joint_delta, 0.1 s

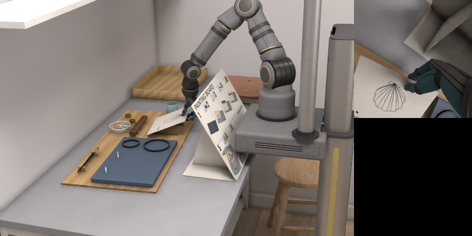R joints 47 32 47 124 -51 38 -133, 433 -62 82, 66 -19 -73, -73 6 -68, 0, tips 12 32 105, 21 45 106, 5 44 105. Torso joints 584. Base. Camera -187 1787 885, 31 -87 -38, -95 -32 -4

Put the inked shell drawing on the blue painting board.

R496497500499499503505500t501514495i497492497m500497499 B500500500
